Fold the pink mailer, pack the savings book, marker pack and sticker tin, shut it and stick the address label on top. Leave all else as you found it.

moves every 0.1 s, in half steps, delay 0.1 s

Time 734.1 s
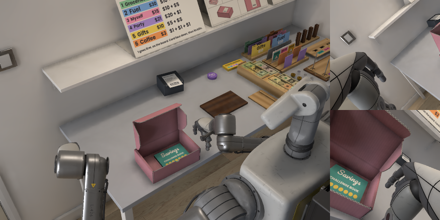C539 R534766530493599512457486589052t511504634i516596636m507547580r489543571e627763515 L419724453492597521535523409034t513484634i516415635m507453580r489457571e449737355

R591490561510500505500t501504500i500497500e616478507
R588490564513500509500t500505500i500494500e623472499
R588490566513498511500t501515499i501485499m500500497r500500497
R588490568515498509500t500501500i500498500m500500501r499500500
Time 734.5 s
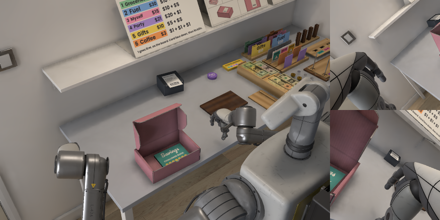C539 R552764544488597519457477588043t512510634i516591636m507547580r489543571e653757515 L419724453492597522535523409034t513484634i516415635m507453580r489457571e449737355

R586488568515498509500i500504500m500500501r500500501
R584488568515500511500e611452470
R575486575513500511500
R560484586513498509500
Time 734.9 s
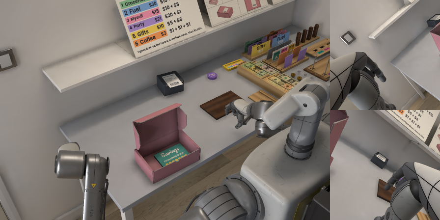C539 R571761561480594529458465584043t512510634i517591635m507547580r489543572e676747509 L419723453492597521535523409034t513484634i516415635m507453580r489457571e449736355

R552484593513498509500
R549482595513500509500
R549482595513500511500e531472495
R550480593513500511500
